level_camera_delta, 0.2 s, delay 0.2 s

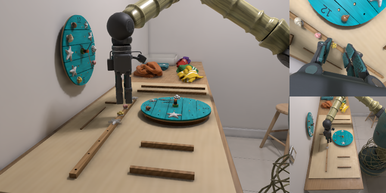R -74 222 762, 1 100 0, 15 0 -99, 45. Base. Camera 317, 0 28 96, 100 1 0

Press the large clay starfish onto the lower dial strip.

R457522453500528501500 B500500500
